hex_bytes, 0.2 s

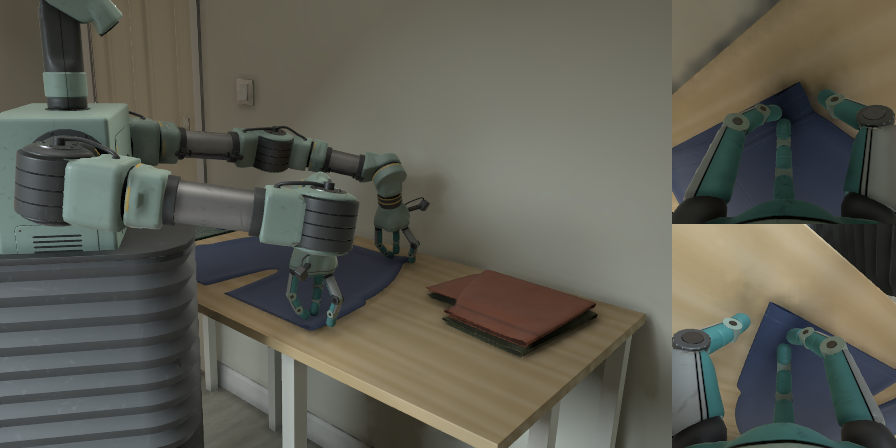R -41 494 1132, -3 100 2, -73 -4 68, 34, tips 0 -51 146, 11 6 146, -11 6 146. L 161 491 1517, 15 94 30, 74 9 -67, 33, tips 0 50 147, 10 -6 147, -10 -6 147. Base. Camera 519, 0 27 96, 100 -1 0

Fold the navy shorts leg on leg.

800800800800800800C2E8008008008008008008008008007FF7FD7FB800800800C44800800800800800800800800800800800800
